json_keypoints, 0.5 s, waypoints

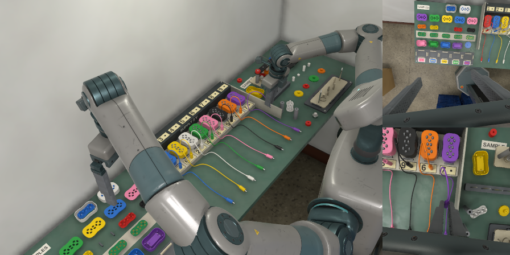R 468 -467 105, 13 -6 -99, -25 -97 2, 11. L 523 378 522, 0 0 -100, 0 -100 0, 128. Base. Camera 68 801 1264, 38 -60 -70, -88 -48 -7
{"right": {"points": [451.5, -459.8, 224.0, 471.6, -451.4, 104.9, 463.6, -481.8, 105.6]}, "left": {"points": [523.6, 377.7, 642.3, 523.3, 303.8, 522.2, 523.4, 451.8, 522.3]}, "base": [0.0, 0.0, 0.000]}

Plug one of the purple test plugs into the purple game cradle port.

{"right": {"points": [486.0, -473.8, 192.8, 550.4, -483.2, 91.5, 544.8, -502.7, 91.8]}, "base": [-0.1, 0.1, 0.000]}
